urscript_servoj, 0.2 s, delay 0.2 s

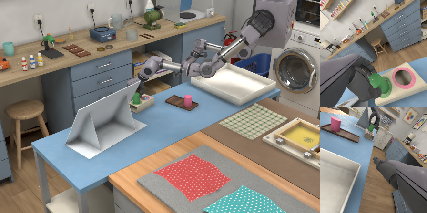R joints 21 -9 76 25 -78 -50, 539 -99 21, -9 9 -99, 60 80 2, 28, tips 55 104 74, 30 141 100, 5 153 101, -20 145 98, -44 122 86. L joints 38 17 57 23 -61 -17, 663 416 98, 0 1 -100, -99 10 0, 37, tips 14 -21 124, 23 -73 125, 5 -73 126, -12 -66 122, -32 -67 110. Torso joints 661. Base. Camera -384 2301 1212, 37 -79 -49, -90 -43 0
servoj([0.3624, -0.1503, 1.3343, 0.4446, -1.3599, -0.8731]) # right
rq_move(180) # right
set_thumb([0.055, 0.104, 0.074]) # right
set_index([0.030, 0.141, 0.100]) # right
set_middle([0.005, 0.153, 0.101]) # right
set_ring([-0.020, 0.145, 0.098]) # right
set_little([-0.044, 0.122, 0.086]) # right
servoj([0.6566, 0.2964, 1.0028, 0.4086, -1.0573, -0.3008]) # left
rq_move(157) # left
set_thumb([0.014, -0.021, 0.124]) # left
set_index([0.023, -0.073, 0.125]) # left
set_middle([0.005, -0.073, 0.126]) # left
set_ring([-0.012, -0.066, 0.122]) # left
set_little([-0.032, -0.067, 0.110]) # left
set_torso([0.661])
set_base([0.000, 0.000, 0.0000])

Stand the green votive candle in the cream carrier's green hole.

set_thumb([0.056, 0.104, 0.075]) # right
set_index([0.030, 0.143, 0.096]) # right
set_middle([0.005, 0.154, 0.101]) # right
set_ring([-0.020, 0.144, 0.097]) # right
set_little([-0.044, 0.122, 0.085]) # right
servoj([0.6572, 0.2925, 0.9718, 0.4112, -1.0282, -0.3135]) # left
rq_move(196) # left
set_thumb([0.016, -0.035, 0.121]) # left
set_index([0.022, -0.065, 0.124]) # left
set_middle([0.005, -0.066, 0.124]) # left
set_ring([-0.013, -0.066, 0.122]) # left
set_little([-0.032, -0.067, 0.109]) # left
